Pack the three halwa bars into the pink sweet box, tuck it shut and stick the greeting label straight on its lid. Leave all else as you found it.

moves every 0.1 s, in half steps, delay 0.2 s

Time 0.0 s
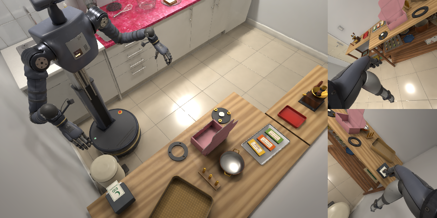C555 R381730365500600500583500444096t515488623i521606624m504606625r487607622l472604602e305732403 L484753536500600500417500556096t515512623i521394624m504394625r487393622l472396602e399735583

hold
R509492510 L502484499
R525478526 L505462497
R545462544 L511436493
R559452559e540470448 L516416490
R557452560e528452433 L516406490
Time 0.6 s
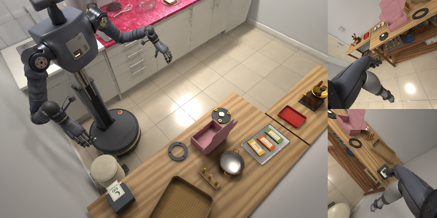C555 R384727369500600500583500444096t515488623i521606624m504606625r487607622l472604602e307732402 L484748535500600500417500556096t515512623i521394624m504394625r487393622l472396602e402734584

R546460548e522448434 L516402490
R526474530e518462458 L512412491
R510488514e508482481 L508428492
L505454495
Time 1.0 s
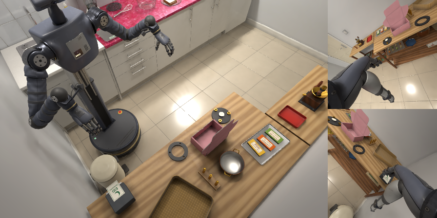C555 R395718380500600500583500444096t515488623i521606624m504606625r487607622l472604602e315724390 L488728533500600500417500556096t515512623i521394624m504394625r487393622l472396602e416729585

L502480499
R500500500
hold
hold
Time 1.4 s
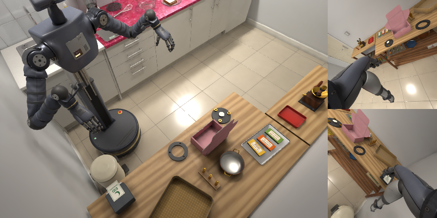C555 R396717381500600500583500444096t515488623i521606624m504606625r487607622l472604602e315722388 L489720532500600500417500556096t515512623i521394624m504394625r487393622l472396602e425724585

B500500504
B500500513
L500500500 B500500526
R502498501 L501500502 B500500540
R503498503 L501500504 B500500551
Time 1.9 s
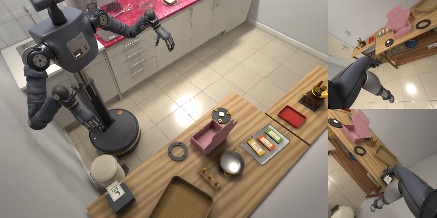C555 R398717382500600500584500446096t515488623i521606624m504606625r487607622l472604602e319722387 L488720535500600500416500554096t515512623i521394624m504394625r487393622l472396602e422725588

L502500506 B500500561
R501500504 B500500568
R501500502 L499500502 B500500574
B500500577
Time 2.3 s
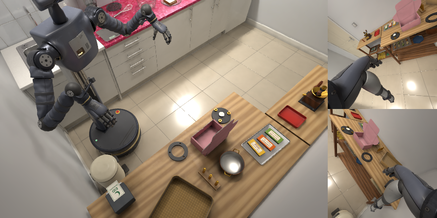C555 R417717392500600500591500459096t515488623i521606624m504606625r487607622l472604602e340722385 L481720558500600500409500541096t515512623i521394624m504394625r487393622l472396602e406724600

B500500578
B500500577
B500500573
B500500567
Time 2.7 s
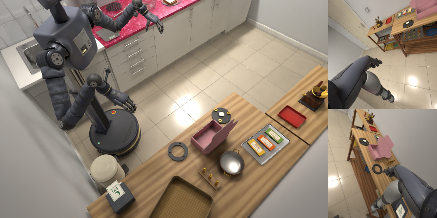C555 R438717410500600500598500478096t515488623i521606624m504606625r487607622l472604602e361722386 L467720585500600500402500522096t515512623i521394624m504394625r487393622l472396602e389725610

B500500558
B500500549
B500500537
R499500496 L501500496 B500500525
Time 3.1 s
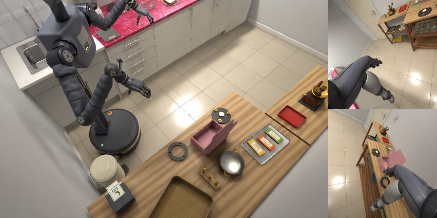C555 R455717431500600500600500498096t515488623i521606624m504606625r487607622l472604602e384722392 L449720609500600500400500502096t515512623i521394624m504394625r487393622l472396602e366725617

B500500511
R499500496 L503498495 B503500502
B511500499
B521500499
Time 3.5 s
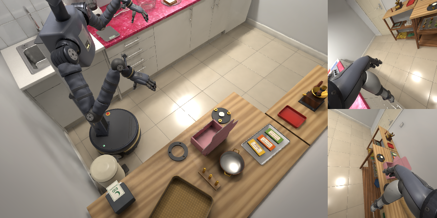C555 R460717440500600500600500506096t515488623i521606624m504606625r487607622l472604602e393722396 L440720617500600500400500494096t515512623i521394624m504394625r487393622l472396602e357725619

B530500500
B538500500
B546500500
B553500500
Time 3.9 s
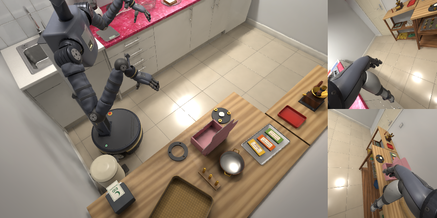C555 R469717440500600500600500506096t515488623i521606624m504606625r487607622l472604602e404722397 L449719617500600500400500494096t515512623i521394624m504394625r487393622l472396602e370724619

B558500500
B563500500
B567500500
B570500500
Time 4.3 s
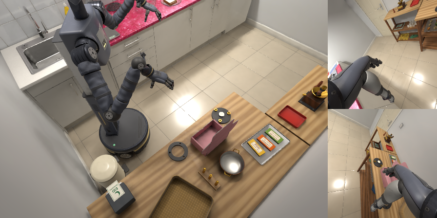C555 R489717441500600500600500506096t515488623i521606624m504606625r487607622l472604602e422722398 L469720618500600500400500494096t515512623i521394624m504394625r487393622l472396602e387724620

B572500500
B572500500
B570500500
L498500501 B567500500
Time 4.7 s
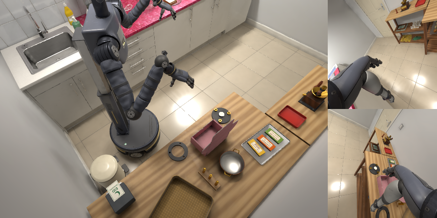C555 R519717443500600500600500506096t515488623i521606624m504606625r487607622l472604602e451722399 L499720620500600500400500494096t515512623i521394624m504394625r487393622l472396602e416724622

B563500500
B559500500
B553500500
B546500500
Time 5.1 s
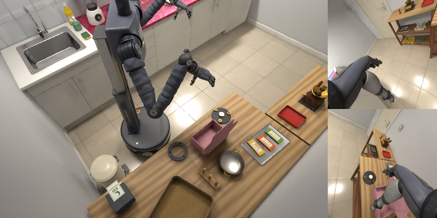C555 R548717445500600500600500506096t515488623i521606624m504606625r487607622l472604602e480722401 L528720621500600500400500494096t515512623i521394624m504394625r487393622l472396602e445724624

B538500500
B530500500
B521500500
B512500500
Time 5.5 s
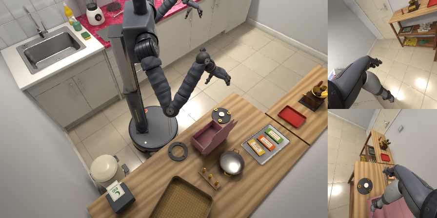C555 R568718446500600500600500506096t515488623i521606624m504606625r487607622l472604602e500722402 L549720623499600500400499494096t515512623i521394624m504394625r487393622l472396602e465724625

B504500499
B502500494
B503500485
B505500475
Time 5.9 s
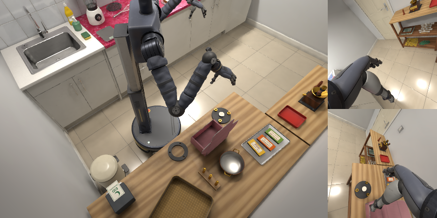C555 R574718446500600500600500506096t515488623i521606624m504606625r487607622l472604602e506722403 L555720623500600500400500494096t515512623i521394624m504394625r487393622l472396602e471724626

R505502497 L507500496 B507500466
B510500459
B511500452
R498500499 B512499445
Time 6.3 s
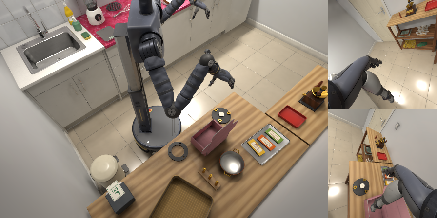C555 R571717439500600500600500500096t515488623i521606624m504606625r487607622l472604602e501722400 L563720617500600500400500500096t515512623i521394624m504394625r487393622l472396602e481724624

B514499438
R498500499 L499500498 B516499433
B517499429
B517499424
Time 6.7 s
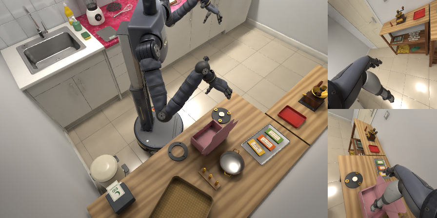C555 R563717421500600500599500484096t515488623i521606624m504606625r487607622l472604602e487722394 L584720598500600500401500516096t515512623i521394624m504394625r487393622l472396602e504724619

R499500498 B518499420
B519498417
R496500499 L498498499 B520498415
B519498415
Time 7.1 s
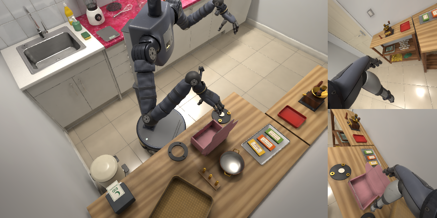C555 R548717399500600500593500463096t515488623i521606624m504606625r487607622l472604602e468722389 L608720567500600500407500537096t515512623i521394624m504394625r487393622l472396602e534724605

B519498417
B519498418
B519498419
B518498422
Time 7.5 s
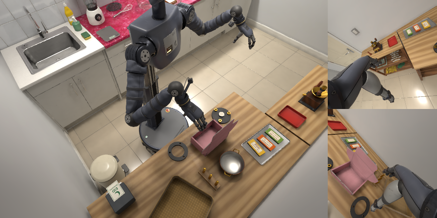C555 R526717379500600500580500441096t515488623i521606624m504606625r487607622l472604602e445722390 L625720526500600500420500560096t515512623i521394624m504394625r487393622l472396602e563724582

B517499426
B516499431
B515499435
B514499440
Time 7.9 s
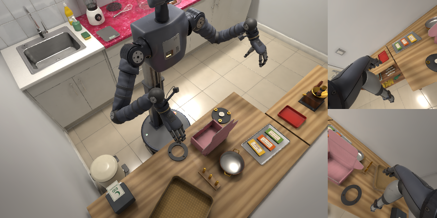C555 R501717366500600500564500424096t515488623i521606624m504606625r487607622l472604602e425722395 L632720486500600500436500577096t515512623i521394624m504394625r487393622l472396602e585724555

B512499447
R500500500 B510499455
L499500504 B508499463
R502498501 B507499471
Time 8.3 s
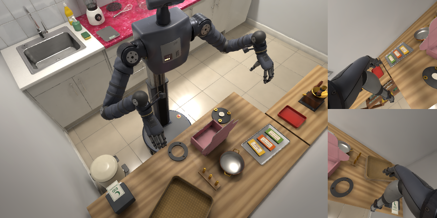C555 R480717360500600500550500413096t515488623i521606624m504606625r487607622l472604602e411722402 L630720455500600500450500587096t515512623i521394624m504394625r487393622l472396602e597724530

B505499479
B503499487
R502500501 L503500503
hold
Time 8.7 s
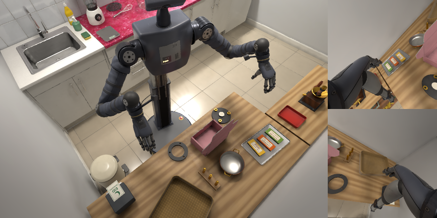C555 R470717358500600500542500409096t515488623i521606624m504606625r487607622l472604602e405722406 L627720439500600500458500591096t515512623i521394624m504394625r487393622l472396602e601724518

hold
hold
hold
B500500500
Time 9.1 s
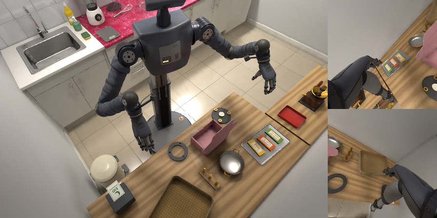C555 R469717358500600500541500409096t515488623i521606624m504606625r487607622l472604602e404722406 L628720439500600500459500591096t515512623i521394624m504394625r487393622l472396602e601724517

R500504500 L500504500
R500514500e500514500 L500514500e500514500
R501526502e499528498 L501526502e502528499
R500538500e499540498 L500538500e502540499
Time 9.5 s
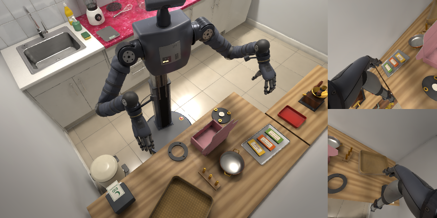C555 R469718358500600500541500409096t515488623i521606624m504606625r487607622l472604602e404722406 L628720438500600500459500591096t515512623i521394624m504394625r487393622l472396602e601725517

R499548498e499544504 L499548498e498544501
R499556498e498548509 L499554498e493548504
R500550500e499546504 L500548500e495546503
R499542502e500542500 L501542502e498542501
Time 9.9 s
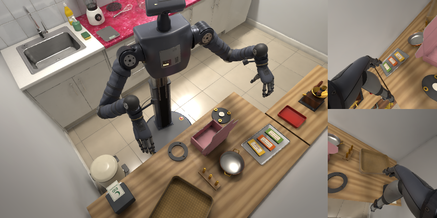C555 R469725358500600500541500409096t515488623i521606624m504606625r487607622l472604602e404729407 L628728438500600500459500591096t515512623i521394624m504394625r487393622l472396602e600732517

R501540502e500540500 L501540502e500542500
R500538500e499540498 L500540500e502540499
R499538498e501540498 L500540500e502542499
R499540498e499542498 L500540500e502542499
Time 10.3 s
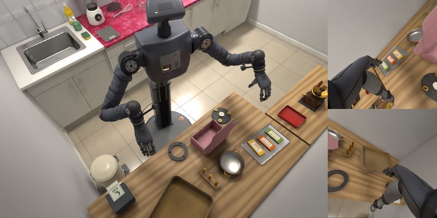C555 R469736358500600500541500409096t515488623i521606624m504606625r487607622l472604602e404739408 L628738439500600500459500591096t515512623i521394624m504394625r487393622l472396602e600742517

R500544500e501544502 L500544500e500544500
R501542502e500544500 L498542501e500542500
R501542502e500542500 L498542501e500542500
R500540500e499542498 L500540500e502542499
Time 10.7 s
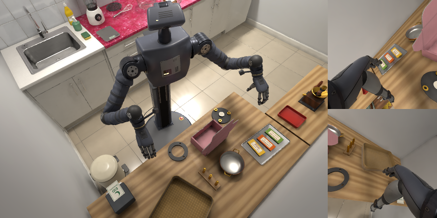C555 R469744358500600500541500409096t515488623i521606624m504606625r487607622l472604602e404748407 L628747438500600500459500591096t515512623i521394624m504394625r487393622l472396602e600751517

R500544500e500544500 L500542500e500544500
R500540500e501542498 L500540500e501542498
R500532500e502538493 L500532500e505538497
R500518500e504528491 L500520500e507526496
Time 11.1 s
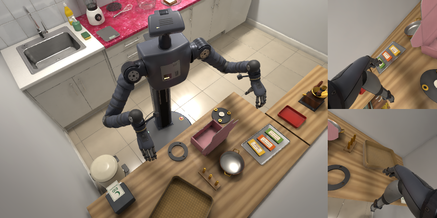C555 R469753358500600500541500409096t515488623i521606624m504606625r487607622l472604602e404757407 L628756438500600500459500591096t515512623i521394624m504394625r487393622l472396602e600760517

R498508501
hold
hold
hold
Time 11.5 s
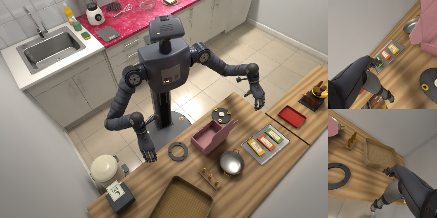C555 R469758358500600500541500409096t515488623i521606624m504606625r487607622l472604602e404763406 L628761438500600500459500591096t515512623i521394624m504394625r487393622l472396602e601765517

hold
L510502489500490500500t500495501i500505501m500506500r500506500l500504502
L520500480498480501500t500489501i500512501m500512500r500512500l500509505
L529500470498470501500t500488501i500513501m500512500r500512500
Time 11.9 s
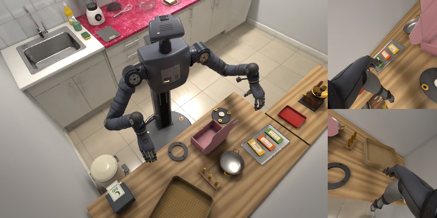C555 R469758358500600500541500409096t515488623i521606624m504606625r487607622l472604602e404763406 L627761438500600500459500591096t515512623i521394624m504394625r487393622l472396602e601765517

L534500464498464501500t500487500i500511500m500512500r500512500l501506503
L536500462498462501500t500488500i500511500m500512500r500512500l501509503
L536500462496460501500t500496500i500502500m500501500r500506500
L535500460496460499500t500486500i500507500m500504500r500505500l500507501
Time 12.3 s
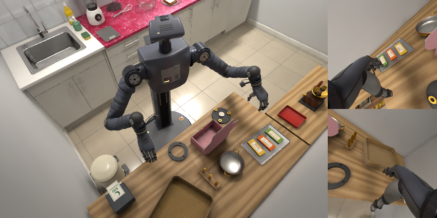C555 R469758358500600500541500409096t515488623i521606624m504606625r487607622l472604602e404763406 L633761433499600499442500581075t515498624i521409626m504408625r488407622l472405607e603764511

L535500460498462499500t500498500i500501500m500501500
L536500462498462501500t500489499i500506499m500505499
L536500462498460501500t500503500i500501500m500503500
L536500462496460499500
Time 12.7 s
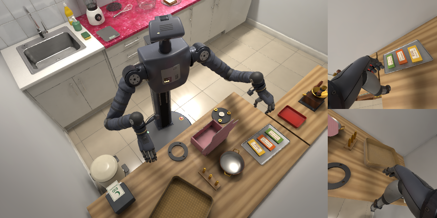C555 R469758358500600500541500409096t515488623i521606624m504606625r487607622l472604602e404763406 L641761424500600497421502561056t515486625i521417626m504414625r488416622l473414609e606763501

L536500462496462499500
R500500500 L536500462498462501500i500499500
L536502462498460501500
L534506462498460501500
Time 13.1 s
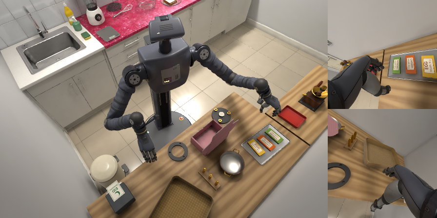C555 R469758358500600500541500409096t515488623i521606624m504606625r487607622l472604602e404763406 L650761415500600494406502533056t515489625i521418626m504417625r488416622l473414609e607760486

L530510465498462499500
L529514468498462499500
L527518470496462501500
L526522473496462501500
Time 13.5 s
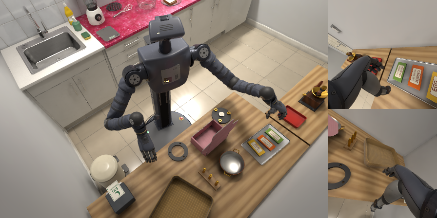C555 R469758358500600500541500409096t515488623i521606624m504606625r487607622l472604602e404763406 L656762408501600494400502508057t515489625i521417626m504417625r488417622l473414609e607758477

L524526473498460501500
L521532476498460499500
L519536478498462499500
L518540481496462501500
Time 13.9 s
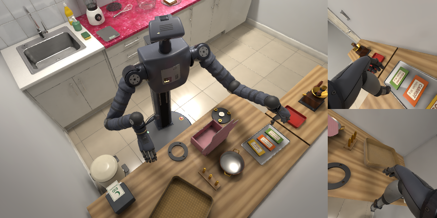C555 R469758358500600500541500409096t515488623i521606624m504606625r487607622l472604602e404763406 L662766402503600492402501479057t515489625i521417626m504417625r488417622l473414609e604755466

L516542481496462501500
L513540486498468501500
L510530489499474498500
L505516495
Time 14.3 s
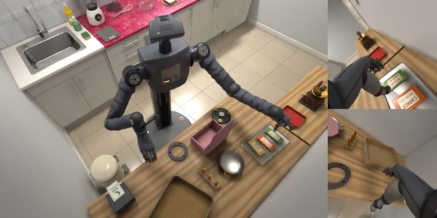C555 R469758358500600500541500409096t515488623i521606624m504606625r487607622l472604602e404763406 L666775398504600491412500452057t515489625i521417626m504417625r488417622l473414609e601752456

L501506498500496500500
hold
hold
L501516502t500503500i500498500m500498500r500498500l500498500
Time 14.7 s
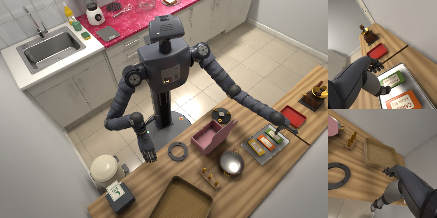C555 R469758358500600500541500409096t515488623i521606624m504606625r487607622l472604602e404763406 L667779396506599492418500442057t515489625i521417626m504417625r488417622l473414609e600749452

L502534501
L504550501m500498500r500498500
L504558499498498499500
L502554501
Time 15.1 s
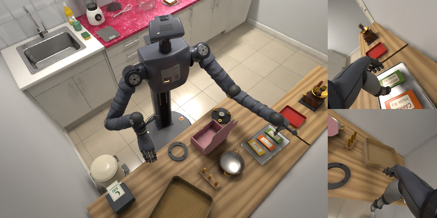C555 R469758358500600500541500409096t515488623i521606624m504606625r487607622l472604602e404763406 L667784396506599492418500442061t515491625i521415626m504416625r488415622l472412609e599750452

L502546501
L502536501
L500530500
L500522500
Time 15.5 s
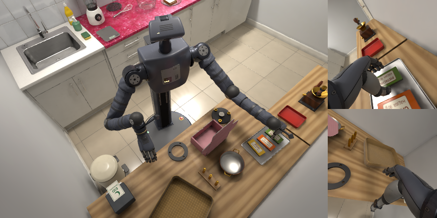C555 R469758358500600500541500409096t515488623i521606624m504606625r487607622l472604602e404763406 L668794396506599491419500442062t515492625i521415626m504415625r488414622l472412609e598752452

L500518500
hold
hold
hold
